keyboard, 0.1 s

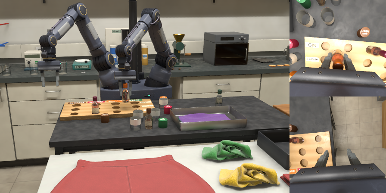R -492 380 1546, 4 97 -24, -99 0 -13, 59. L -104 434 1556, 3 99 -17, -99 0 -13, 38. Base. Camera 550, 0 28 96, 100 1 0

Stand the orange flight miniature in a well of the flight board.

L> a8 f4 s4 x4
